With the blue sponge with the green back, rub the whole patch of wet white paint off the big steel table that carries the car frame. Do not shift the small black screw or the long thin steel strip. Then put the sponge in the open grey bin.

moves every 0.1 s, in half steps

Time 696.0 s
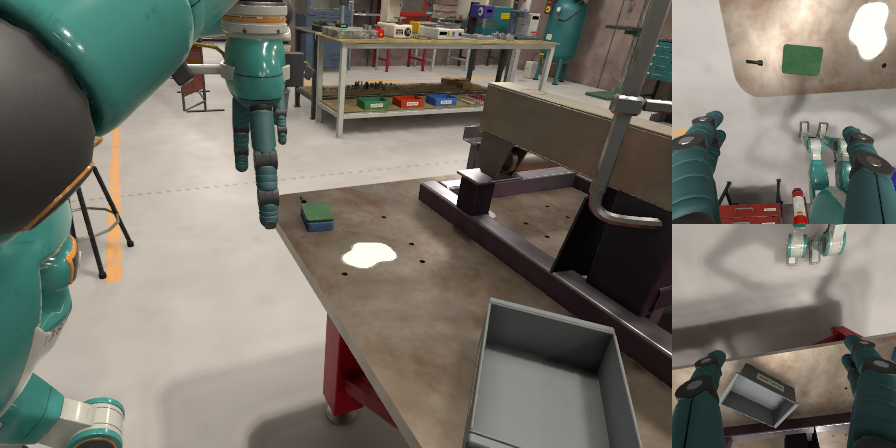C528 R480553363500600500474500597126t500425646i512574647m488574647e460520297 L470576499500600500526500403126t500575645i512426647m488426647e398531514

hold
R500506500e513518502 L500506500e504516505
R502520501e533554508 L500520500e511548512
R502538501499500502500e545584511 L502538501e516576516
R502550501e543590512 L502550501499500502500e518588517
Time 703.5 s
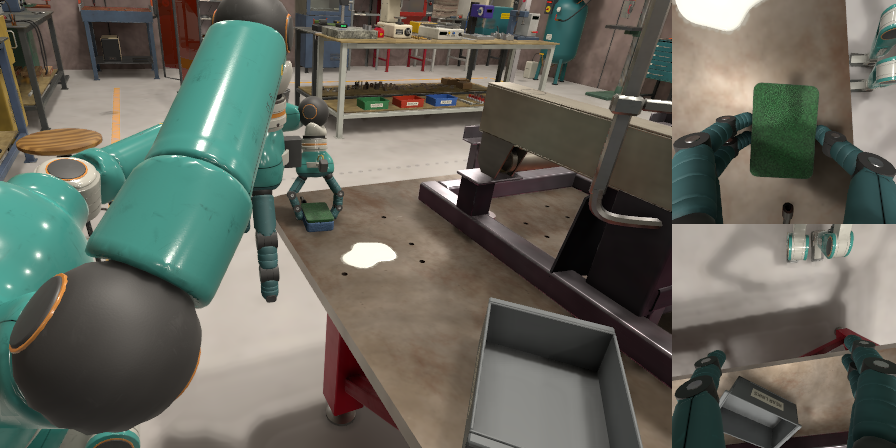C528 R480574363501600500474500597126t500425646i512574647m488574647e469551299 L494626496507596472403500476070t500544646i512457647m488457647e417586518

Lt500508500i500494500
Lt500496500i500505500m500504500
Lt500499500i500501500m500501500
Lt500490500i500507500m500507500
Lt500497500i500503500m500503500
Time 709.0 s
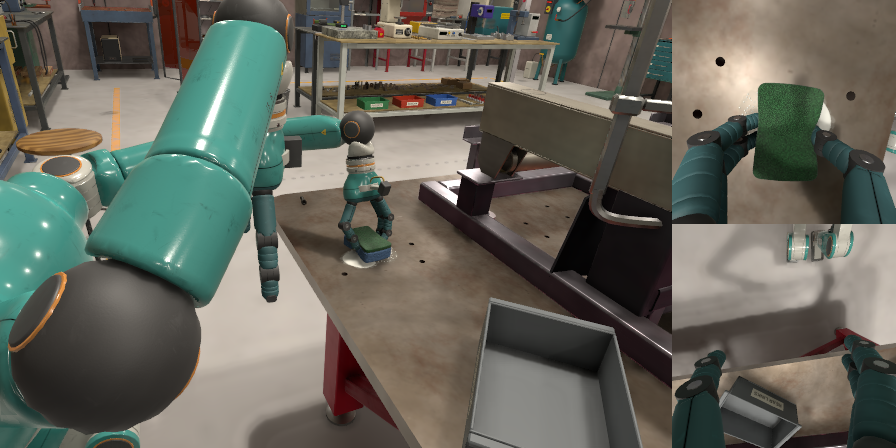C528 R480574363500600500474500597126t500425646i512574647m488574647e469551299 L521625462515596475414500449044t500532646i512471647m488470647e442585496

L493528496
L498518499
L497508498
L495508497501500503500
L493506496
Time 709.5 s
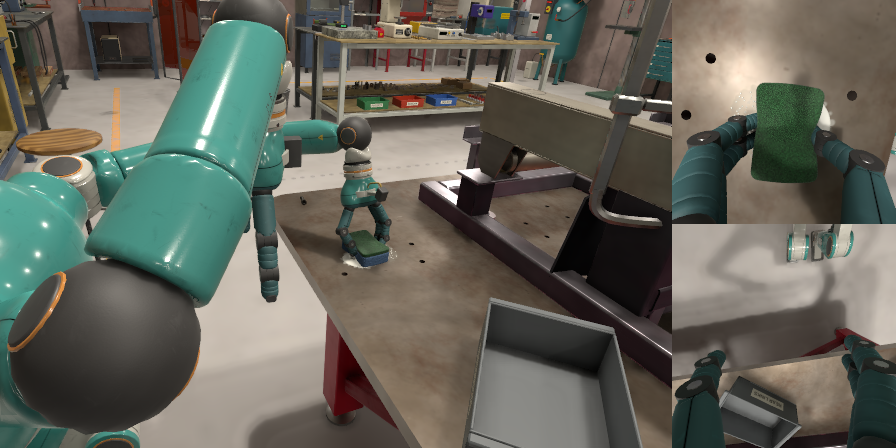C528 R480574363501600500474500597126t500425646i512574647m488574647e469551299 L521627461516596475414501449044t500532646i512471647m488469647e442587497

L493494496
L493480496
L486474488
L476480479e490484510
L471498475
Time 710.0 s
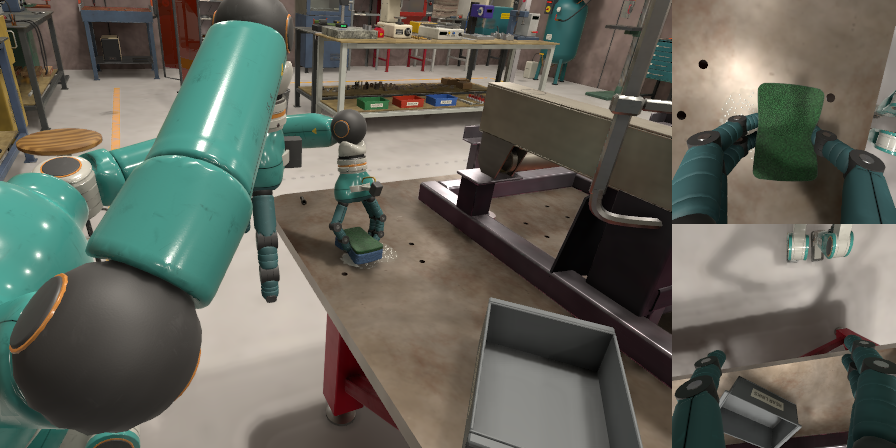C528 R480574363500600500474500597126t500425646i512574647m488574647e469551299 L516623457515596475414500449044t500532646i512471647m488470647e440584498

L474514478
L485524487
L495528497
L500518500
hold
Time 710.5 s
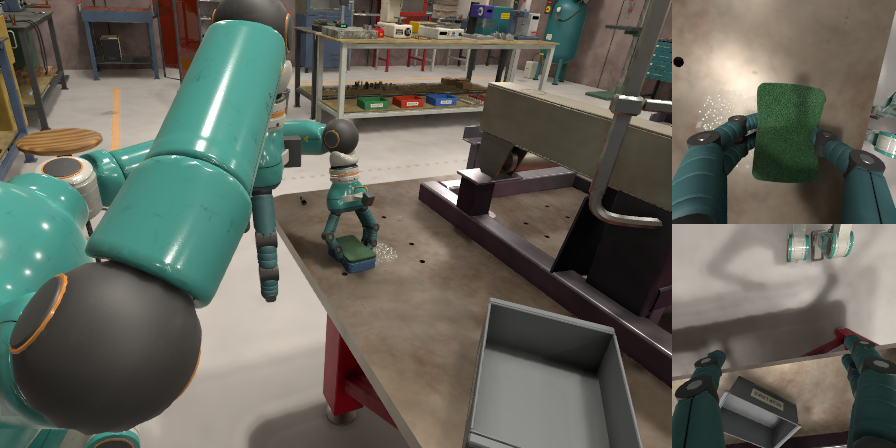C528 R480574363501600500474500597126t500425646i512574647m488574647e469551299 L514627455515596475414500449044t500532646i512471647m488471647e438586501

hold
hold
hold
hold
L495508518
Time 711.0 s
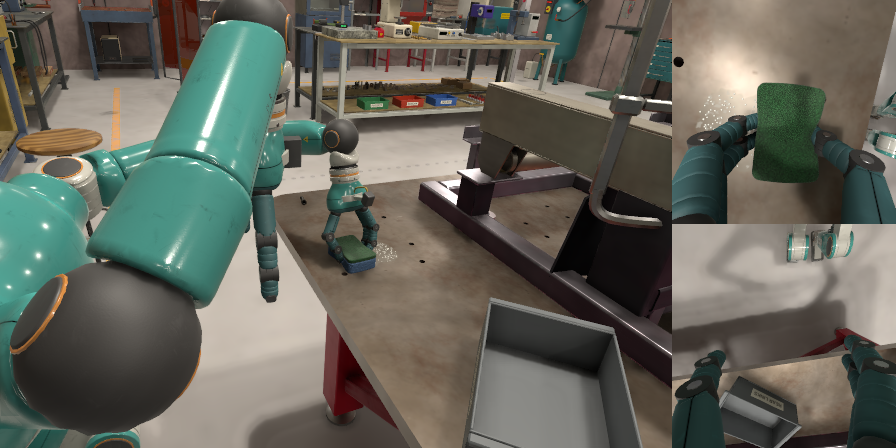C528 R480574363501600500474500597126t500425646i512574647m488574647e469551299 L514627455515596475414501449044t500532646i512471647m488471647e438586501

L491508535
L485508540
L480508533
L483508510
L495508487
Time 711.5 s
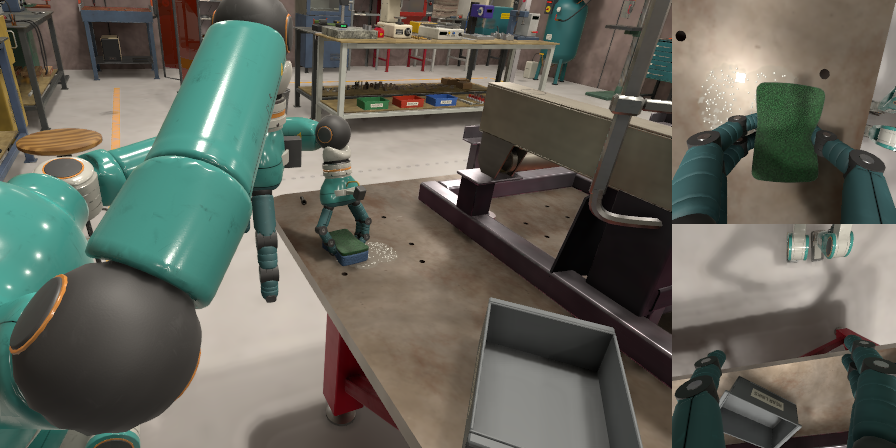C528 R480574363501600500474500597126t500425646i512574647m488574647e469551299 L510627461516596475414501449044t500532646i512471647m488470647e434586506

L516508455
L535508434
L541508439
L537508455
L525508485
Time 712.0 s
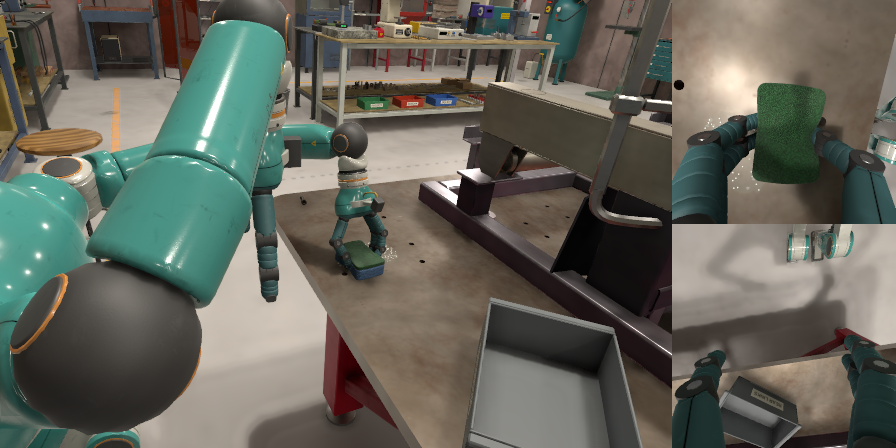C528 R480574363501600500474500597126t500425646i512574647m488574647e469551299 L518627449515596475414500449043t500532646i512471647m488472646e443587496

L509508511
L491508542
L475508565
L462508571
L456508565e452498550
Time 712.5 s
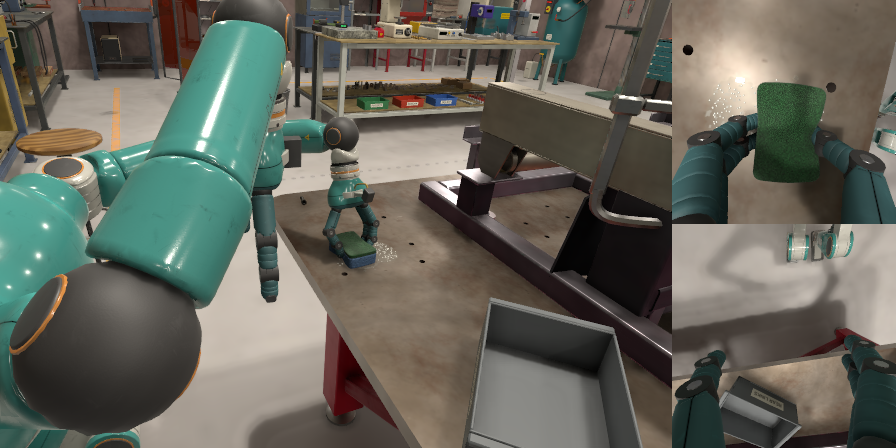C528 R480574363501600500474500597126t500425646i512574647m488574647e469551299 L513627461516595475414501449043t500532646i512471647m488472647e437587502

L463508545e457494539
L472508520e479498520
L492508487
L510508461
L527508436
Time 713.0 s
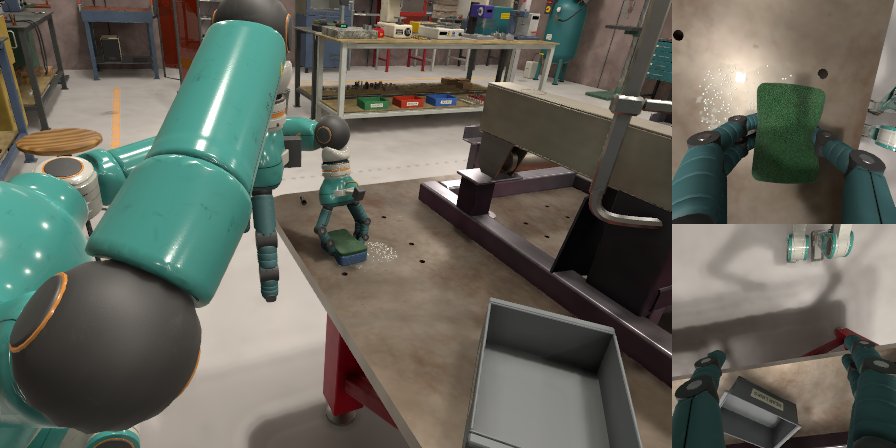C528 R480574363501600500474500597126t500425646i512574647m488574647e469551299 L510627460515596475414501449044t500532646i512471647m488471647e433586506

L538508429
L541508439
L539508454
L525508485
L508508513
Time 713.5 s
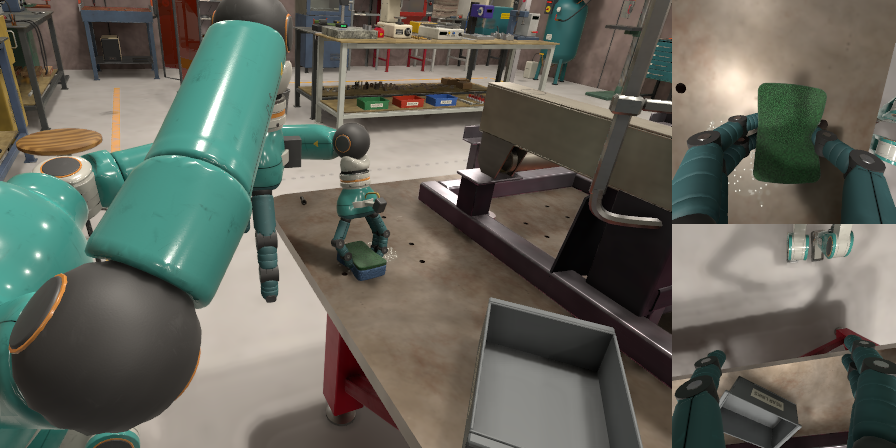C528 R480574363501600500474500597126t500425646i512574647m488574647e469551299 L519627449515596475414500449043t500532646i512471647m488473646e443586495

L491508542
L475508565
L462508571
L458508566
L465508544
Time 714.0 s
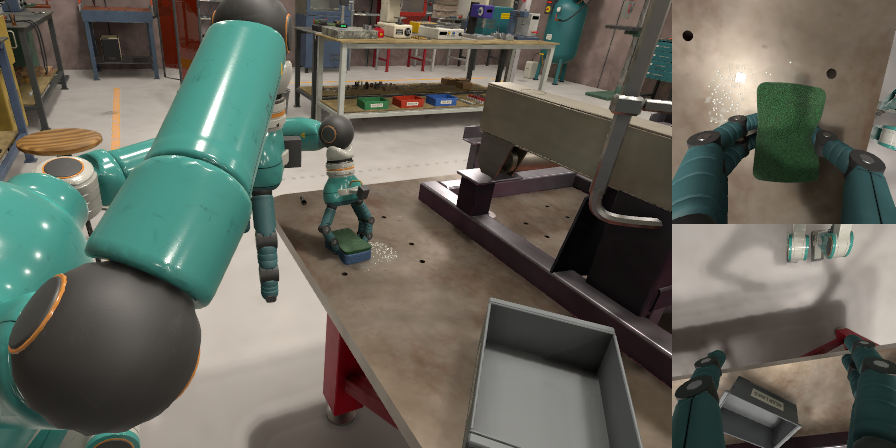C528 R480574363501600500474500597126t500425646i512574647m488574647e469551299 L511627464516595475414501449043t500532646i512471647m488472647e435587505

L477508520
L495508489
L515508464e522494479
L536508443
L549508434
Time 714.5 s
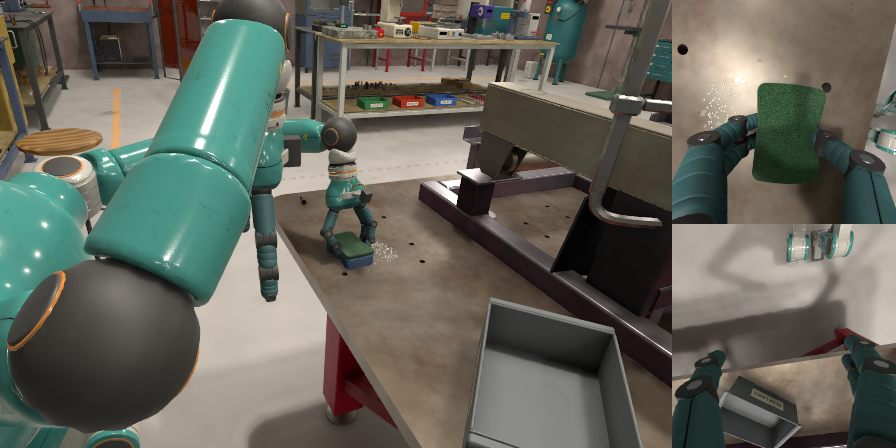C528 R480574363501600500474500597126t500425646i512574647m488574647e469551299 L514627457515596475414500449043t500532646i512471647m488472647e437586503

L553508447
L554508467
L544508496
L531508526
L512508557
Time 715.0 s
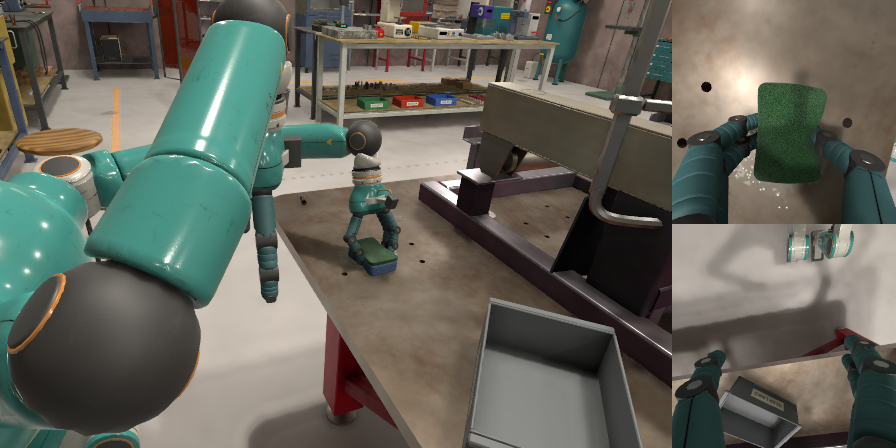C528 R480574363501600500474500597126t500425646i512574647m488574647e469551299 L525627455515596475414500449042t500532646i512471647m488474646e446586491

L499508577
L486508585
L479508580
L484508556
L493508529
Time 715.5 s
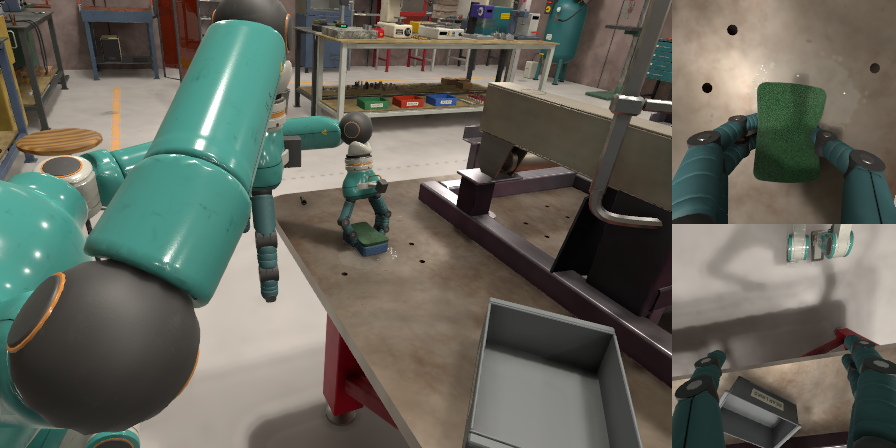C528 R480574363501600500474500597126t500425646i512574647m488574647e469551299 L522627472515595475414500449043t500532646i512471647m488473647e441586498

L506508494
L521508469
L537508445
L547508435
L548508440
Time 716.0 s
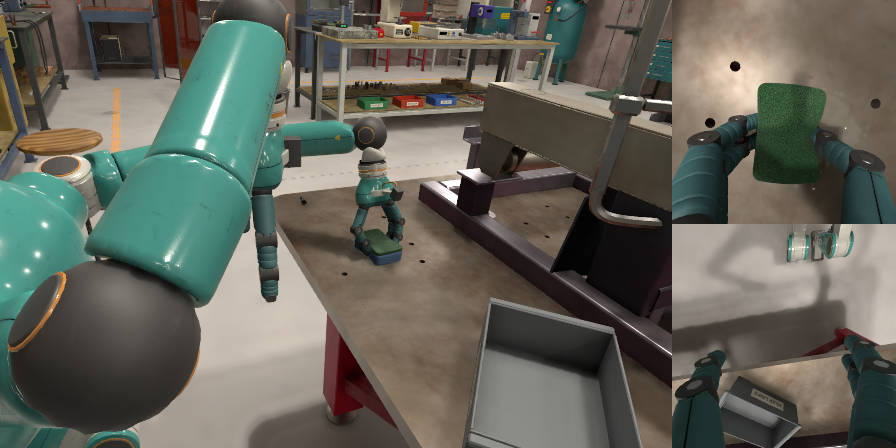C528 R480574363501600500474500597126t500425646i512574647m488574647e469551299 L530628461515596475414500449043t500532646i512471647m488473646e447586489

L542508456
L527508485
L511508512
L491508542
L473508564
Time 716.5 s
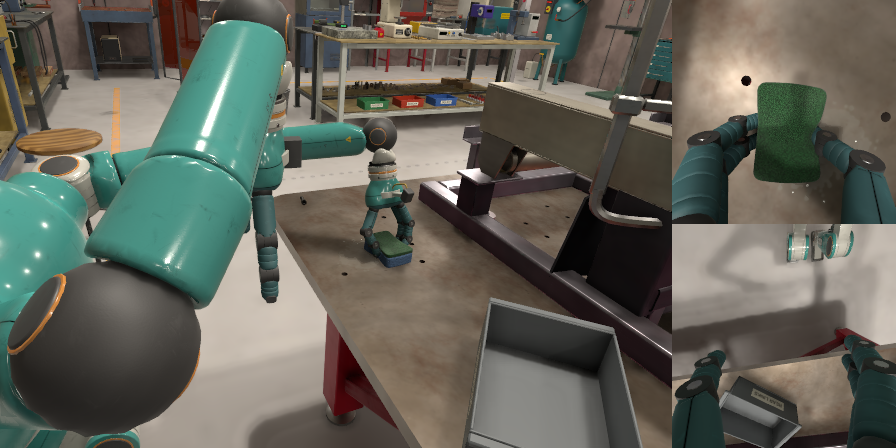C528 R480574363501600500474500597126t500425646i512574647m488574647e469551299 L533628463515596475414500449043t500532646i512471647m488473647e451585482

L462508571
L458508566
L463508545
L473508518
L490508486
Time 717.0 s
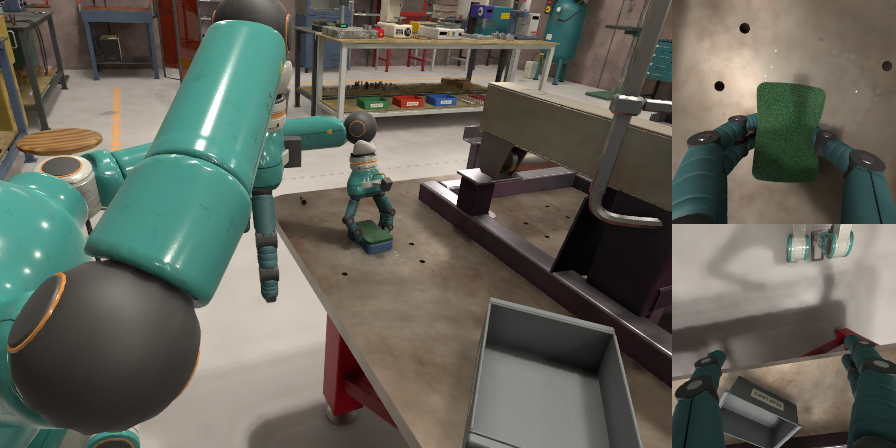C528 R480574363501600500474500597126t500425646i512574647m488574647e469551299 L524627474516596475414501449044t500532646i512471647m488470647e442586496

L507508461
L525508438
L538508429
L544508435
L539508454
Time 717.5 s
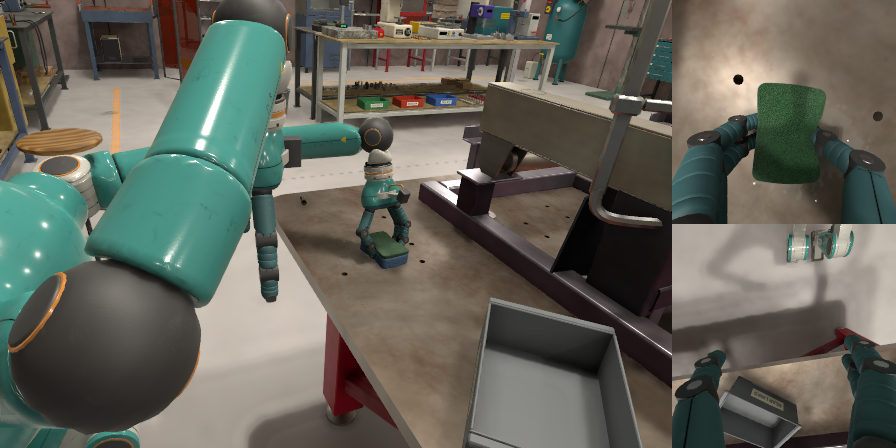C528 R480574363501600500474500597126t500425646i512574647m488574647e469551299 L532628459515596475414500449043t500532646i512471647m488472647e450586485

L524508482
L508508513
L491508542
L473508564
L462508571
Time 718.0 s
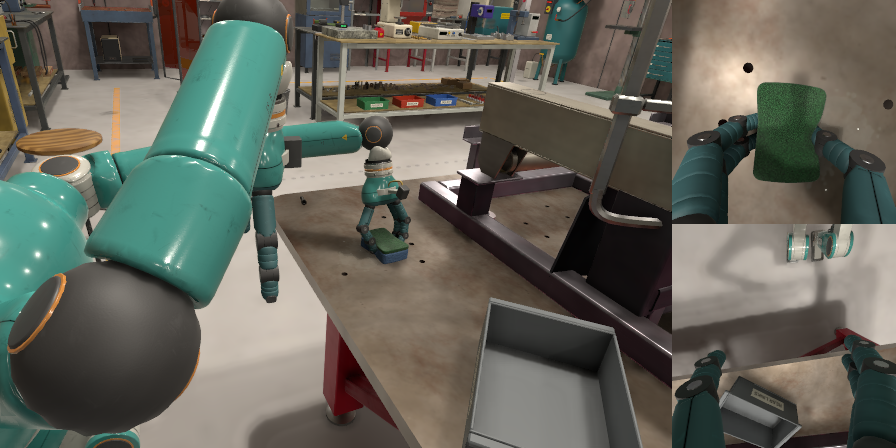C528 R480574363501600500474500597126t500425646i512574647m488574647e469551299 L531628467515596475414500449043t500532646i512471647m488472647e449586485

L457508567
L463508545
L473508518
L496508481
L514508458
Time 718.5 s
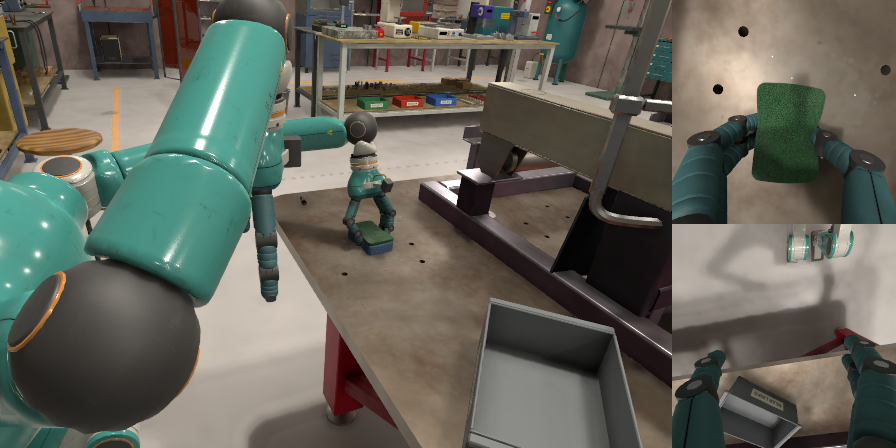C528 R480574363501600500474500597126t500425646i512574647m488574647e469551299 L525627472516596475414501449044t500532646i512471647m488471647e443587496

L514508461
hold
hold
L501508498
hold
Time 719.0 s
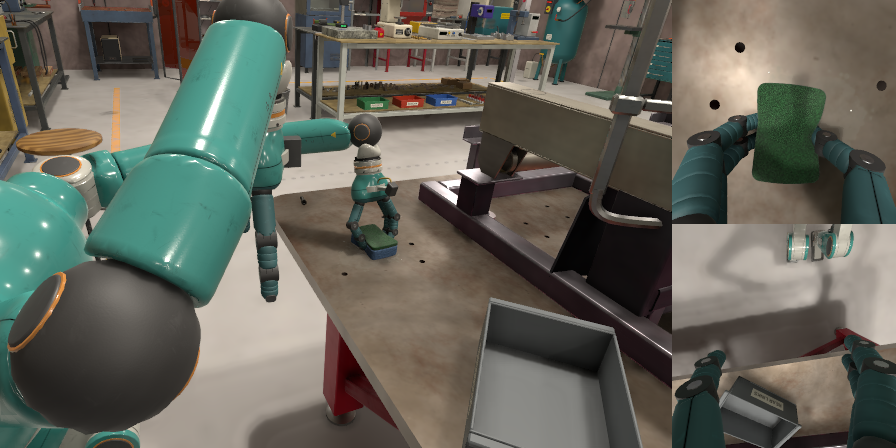C528 R480574363501600500474500597126t500425646i512574647m488574647e469551299 L527627469515596475414500449043t500532646i512471647m488471647e445586493

hold
hold
hold
hold
L507508507
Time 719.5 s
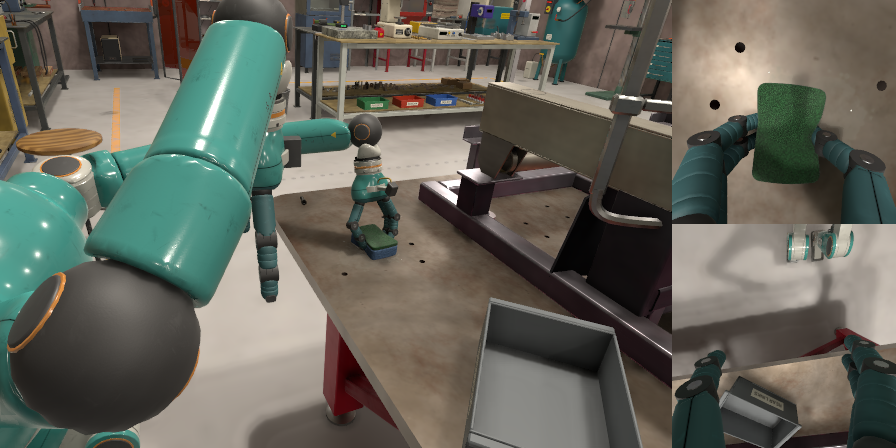C528 R480574363501600500474500597126t500425646i512574647m488574647e469551299 L527628469515596475414500449043t500532646i512471647m488472647e445586493

L511508519
L503508528
L494508527
L495508511
L505508486
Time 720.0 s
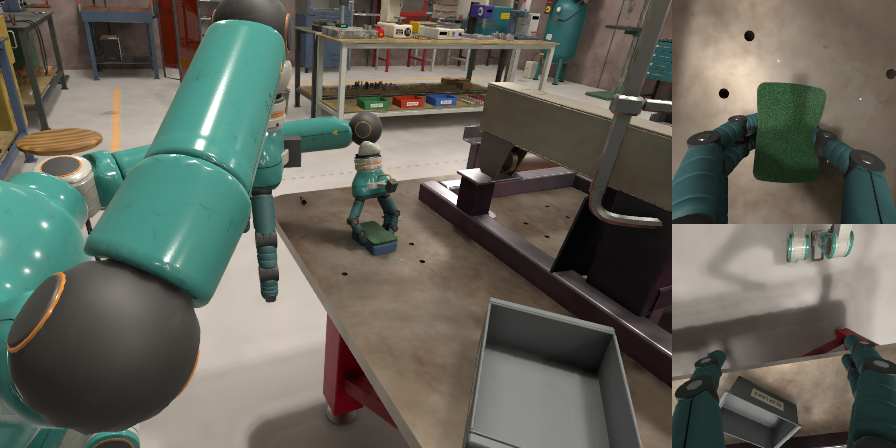C528 R480574363501600500474500597126t500425646i512574647m488574647e469551299 L527628473515596475414500449043t500532646i512471647m488472647e445586493

L525508456
L542508434
L547508438
L541508453
L526508484
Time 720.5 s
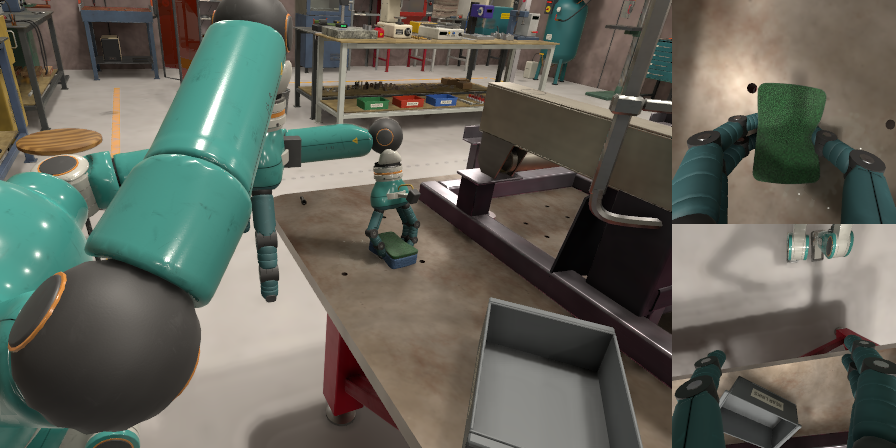C528 R480574363501600500474500597126t500425646i512574647m488574647e469551299 L537628460515596475414500449043t500532646i512471647m488473646e454585476

L507508512
L486506542
L467508562
L453508570
L445508564
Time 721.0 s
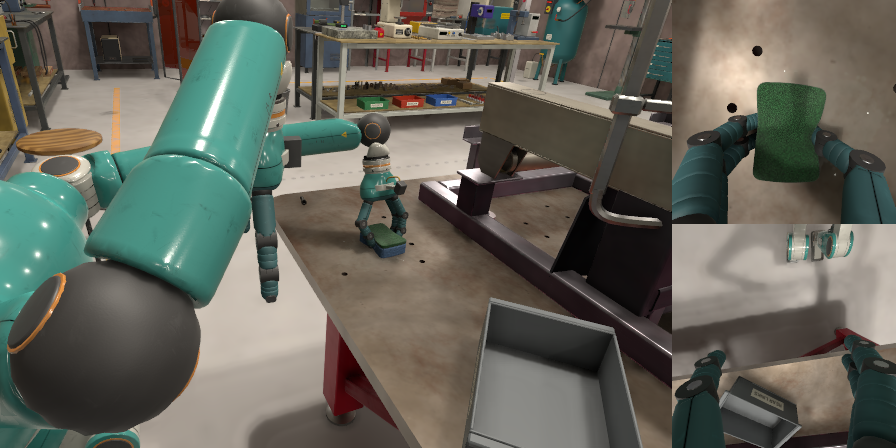C528 R480574363501600500474500597126t500425646i512574647m488574647e469551299 L530627472516596475414501449043t500532646i512471647m488472647e449586486

L448508542
L456508516e464502553
L472508484e479498527
L490508457
L508508435
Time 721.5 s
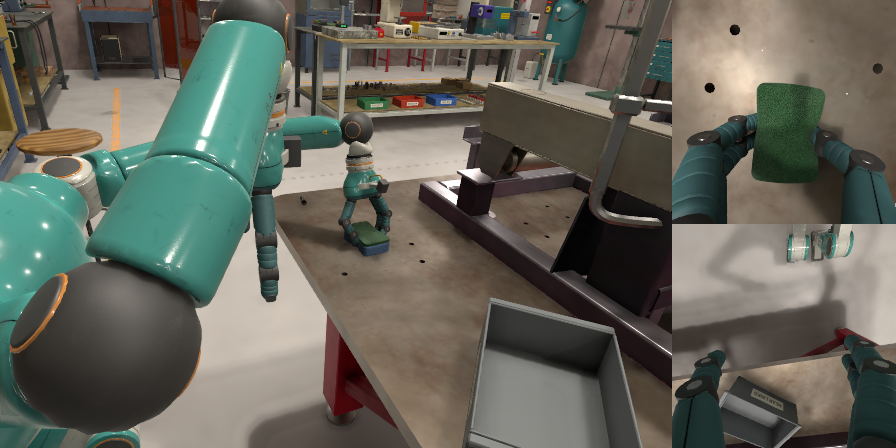C528 R480574363501600500474500597126t500425646i512574647m488574647e469551299 L523627470516596475414501449044t500532646i512471647m488470647e441586498

L522508425
L526508433
L524508451
L511508481
L497508508
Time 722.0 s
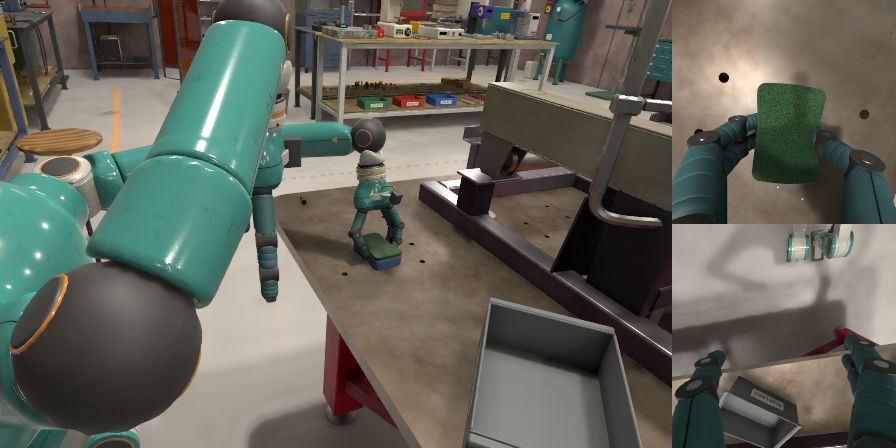C528 R480574363501600500474500597126t500425646i512574647m488574647e469551299 L527627459515596475414500449043t500532646i512471647m488471647e447586490

L478508536
L461508558
L450508563
L446508558
L450508534
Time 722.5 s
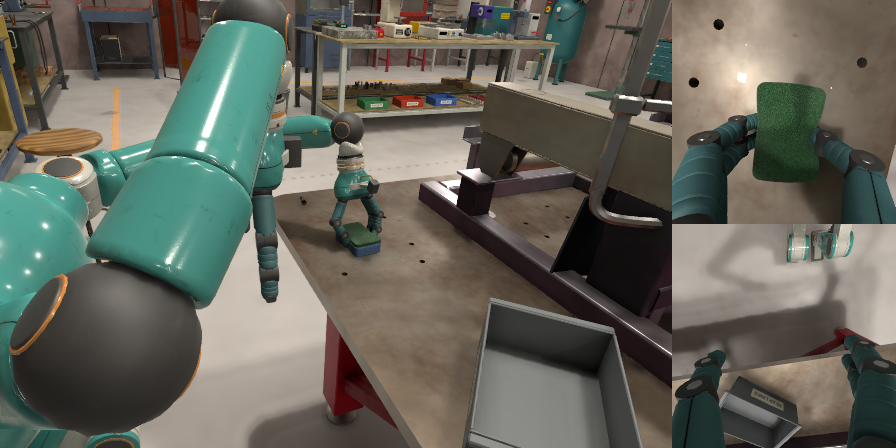C528 R480574363501600500474500597126t500425646i512574647m488574647e469551299 L516627472516595475414501449044t500532646i512471647m488471647e437587502

L461508507
L478508475
L496508449
L513508427
L526508419
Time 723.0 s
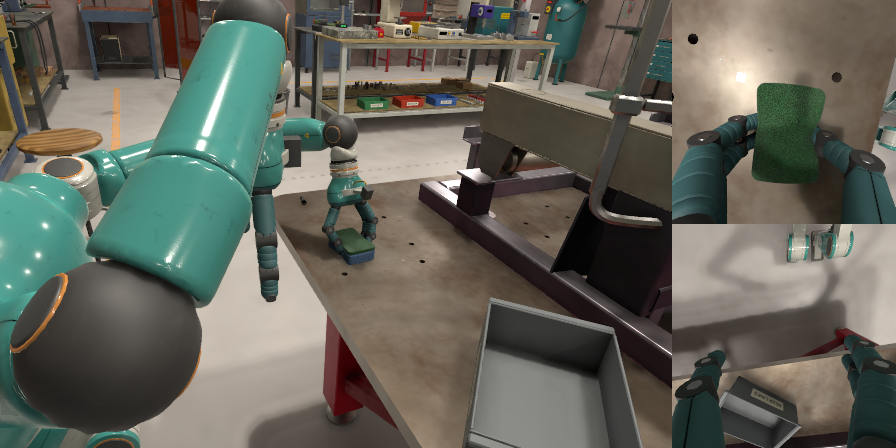C528 R480574363501600500474500597126t500425646i512574647m488574647e469551299 L514627461515596475414501449044t500532646i512471647m488471647e436587503

L529508428
L528508444
L518508476
L503508507
L484508538
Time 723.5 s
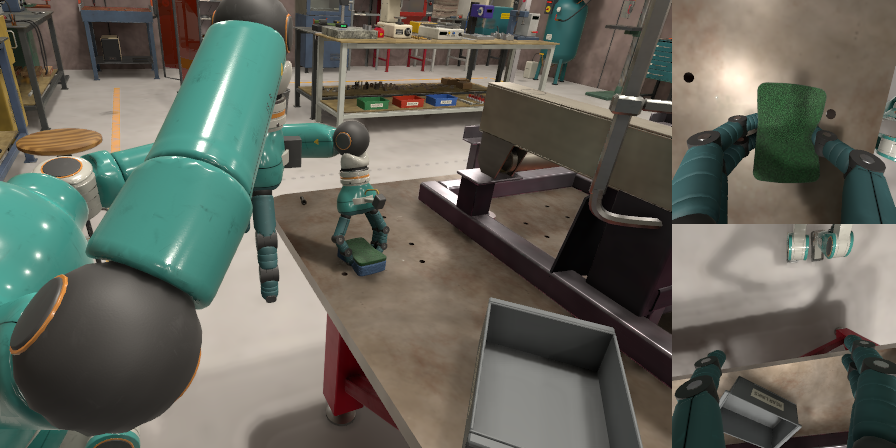C528 R480574363501600500474500597126t500425646i512574647m488574647e469551299 L518627454515596475414500449043t500532646i512471647m488472647e442587496

L470508559e464500543
L458508568e454498551
L456508562e454498546
L461508544
L473508518
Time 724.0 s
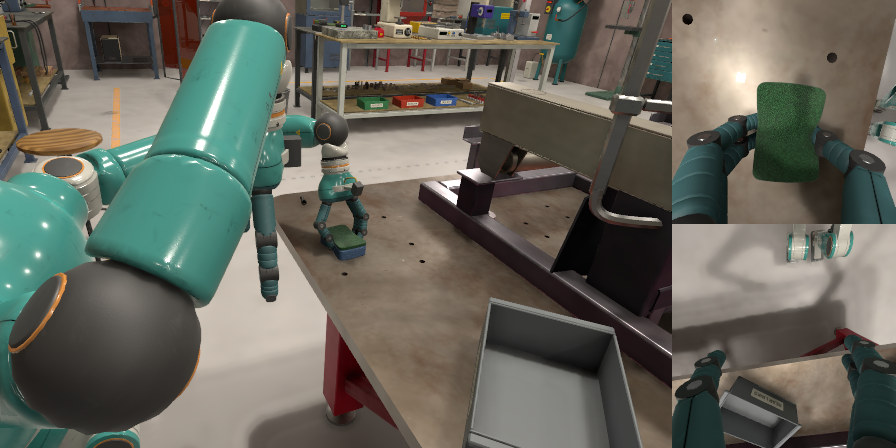C528 R480574363501600500474500597126t500425646i512574647m488574647e469551299 L509627467516595475414501449044t500532646i512471647m488471647e431586508

L497508483
L515508457
L516508462
hold
hold
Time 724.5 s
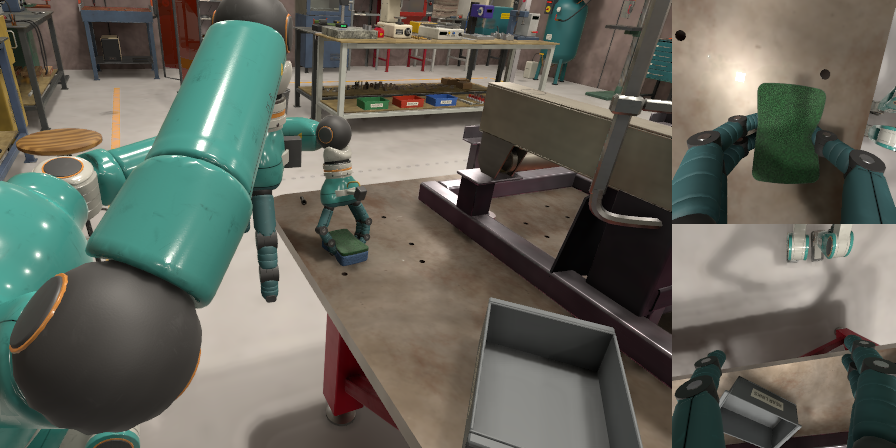C528 R480574363501600500474500597126t500425646i512574647m488574647e469551299 L510627462515596475414500449043t500532646i512471647m488471647e434586505

L499508497
L501506498
L502496497499498502500
L505482496499494502500
L515464496499484502500
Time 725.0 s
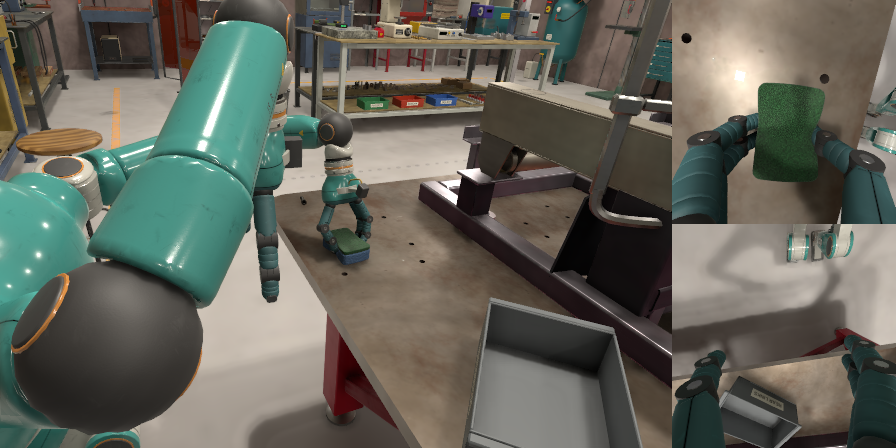C528 R480574363500600500474500597126t500425646i512574647m488574647e469551299 L511625461515596475416499446044t500532646i512471647m488471647e435586505

L522456496500474500500
L525464495501468498500
L526478494500466500500
L529486493500464500500
L529490493501464498500
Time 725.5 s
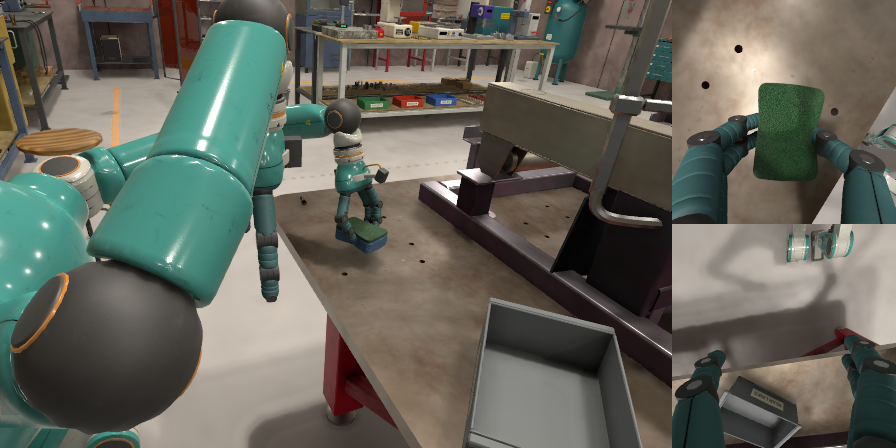C528 R480574363501600500474500597126t500425646i512574647m488574647e469551299 L519617460522596481437500422044t500532646i512471647m488470647e439581500

L528496495501466498500
L529498493500466500500
L529500493500464500500
L527500492500464500500
L527500492501464498500
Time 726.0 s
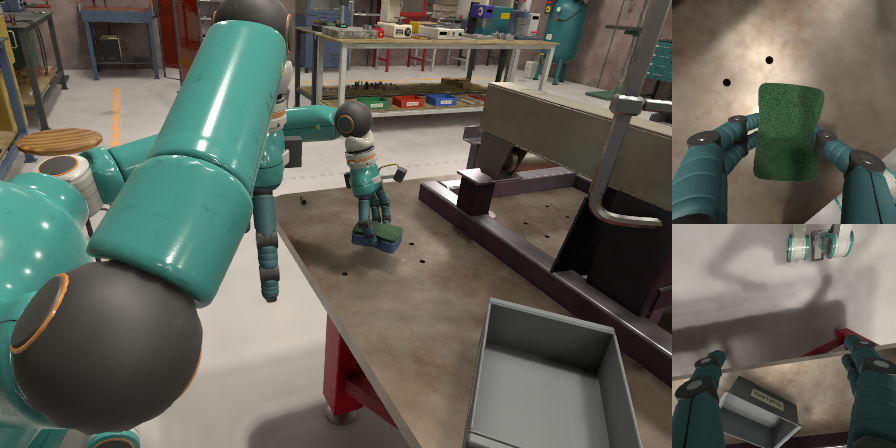C528 R480574363501600500474500597126t500425646i512574647m488574647e469551299 L526617458527596490466500406044t500532646i512471647m488470647e443579493

L529500493501466498500
L529502493500466500500
L528506495500464500500
L529510493501464498500
L529518493501466498500
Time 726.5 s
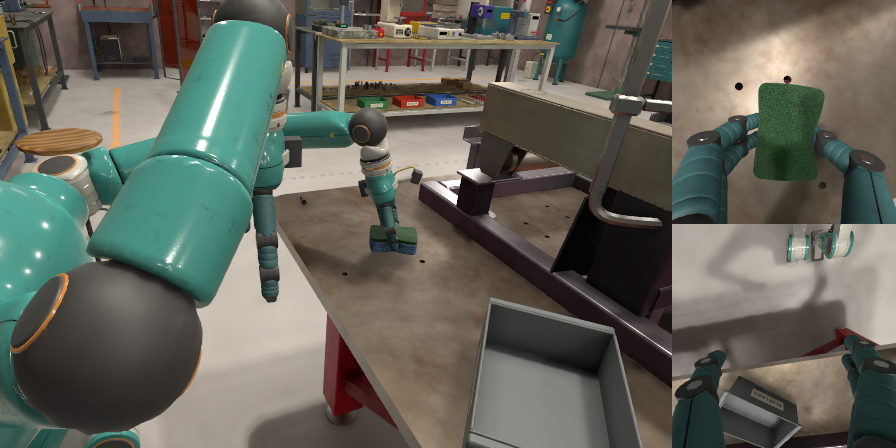C528 R480574363501600500474500597126t500425646i512574647m488574647e469551299 L534619456529596500499500400044t500532646i512471647m488470647e449579484

L524532492500470500500
L521542495500476500500
L513542499501484498500
L506532499501492498500
L501516498
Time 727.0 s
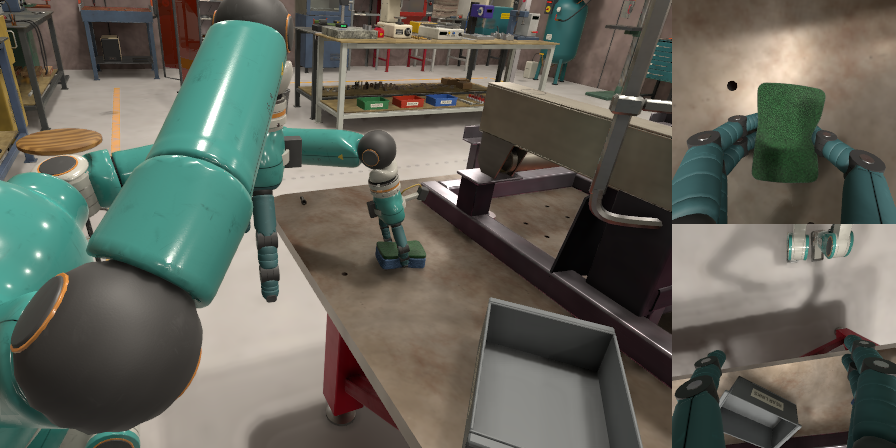C528 R480574363501600500474500597126t500425646i512574647m488574647e469551299 L538627456529595505516501401044t500532646i512471647m488470647e452582479

hold
hold
hold
hold
L482508498
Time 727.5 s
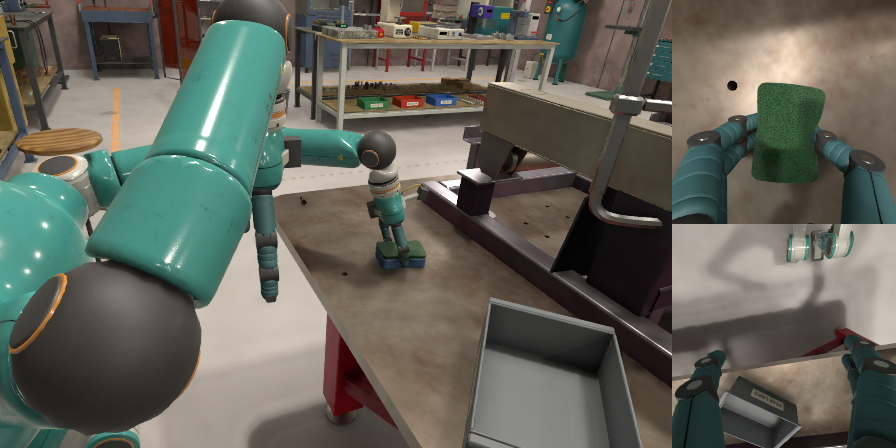C528 R480574363501600500474500597126t500425646i512574647m488574647e469551299 L538627455529595506516501401044t500532646i512471647m488470647e452582479

L465508495
L452508496e472494549
L446508497
L455508496
L476508493
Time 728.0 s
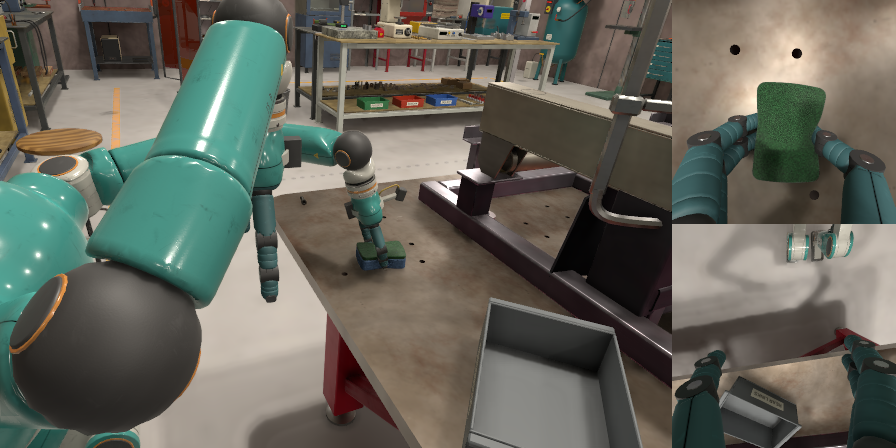C528 R480574363501600500474500597126t500425646i512574647m488574647e469551299 L527627454530595506516501401044t500532646i512471647m488471647e446581489

L506508492
L531508494
L552508499
L563508507
L555508511
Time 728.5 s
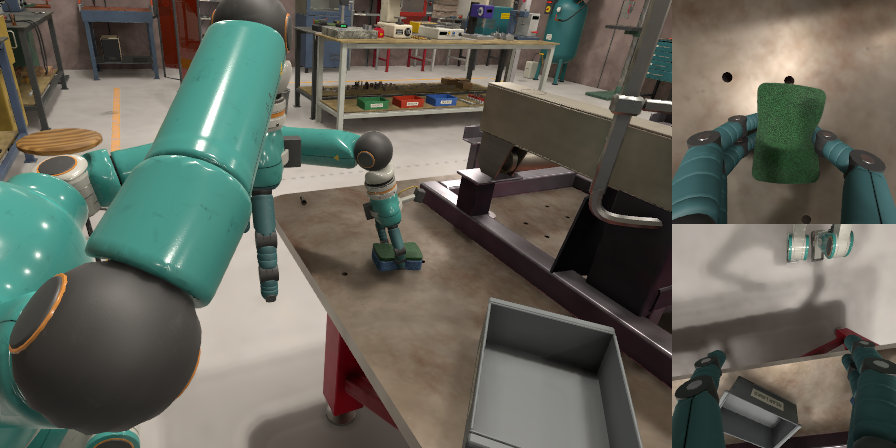C528 R480574363501600500474500597126t500425646i512574647m488574647e469551299 L538628454529596506516501401043t500532646i512471647m488471647e451582480

L537508513
L506508509
L479508503
L457508495
L446506487
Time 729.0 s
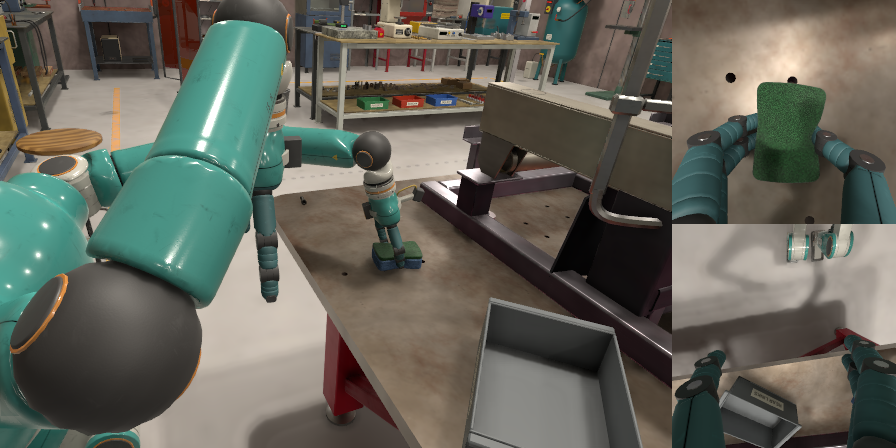C528 R480574363501600500474500597126t500425646i512574647m488574647e469551299 L535628454530595506516501401043t500532646i512471647m488472647e451582482

L447500481
L457496481
L475496488
hold
hold
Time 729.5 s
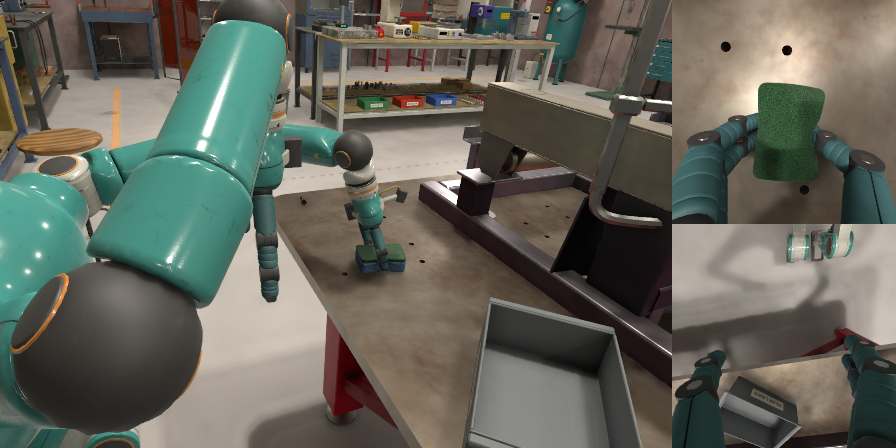C528 R480574363500600500474500597126t500425646i512574647m488574647e469551299 L527627451529595506516501401044t500532646i512471647m488471647e447581488

L500500500499500502500
hold
Li500504499
Lt500501500i500498500m500498500
Lt500510500i500488500m500488500
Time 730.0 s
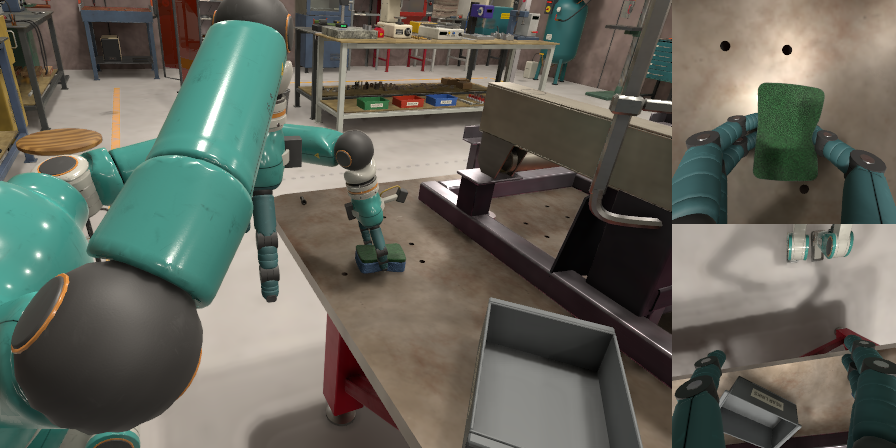C528 R480574363501600500474500597126t500425646i512574647m488574647e469551299 L527627451529596505516501401048t500534646i512469647m488469648e447581488

Lt500516500i500482500m500482499
Lt500515499i500483499m500483499
L500500500t500511499
Lt500504500i500495500m500495500
Li500499500m500499500
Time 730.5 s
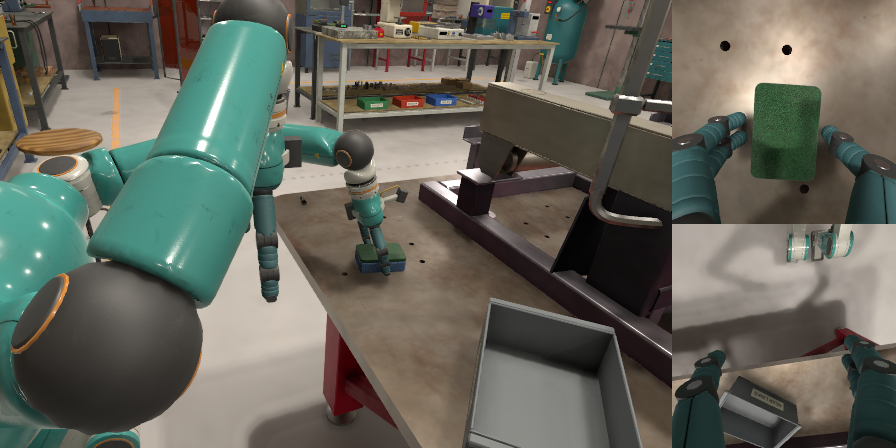C528 R480574363501600500474500597126t500425646i512574647m488574647e469551299 L527627451529596505516501401083t500551645i512450647m488450647e447581488

hold
hold
hold
hold
R501500503t500504500i500496500m500496500
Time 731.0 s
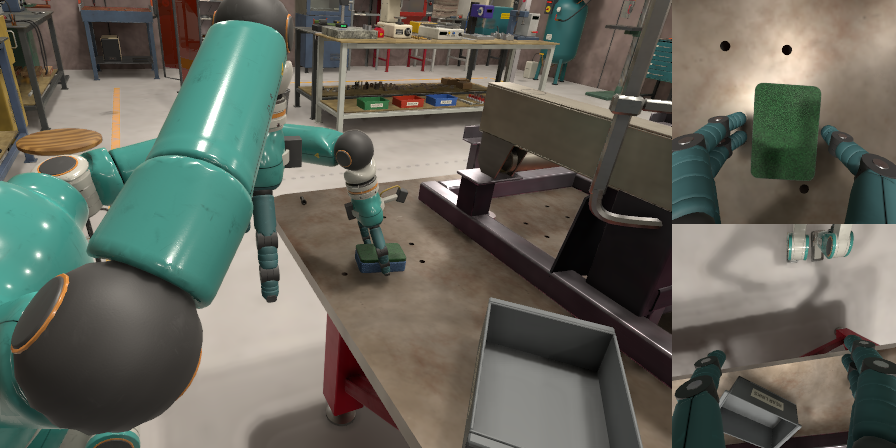C528 R480574363501600500474500597126t500425646i512574647m488574647e469551299 L527627451529596505516501401082t500550646i512451647m488450647e447581488

R505504511t500512500i500488500m500488500
R510510521501500498500
R520520542501502496500t500510499i500490499m500490499
R528528562501502491500t500507499i500490499m500490499
R535534577502502489500t500506500i500496500m500496500e520496552
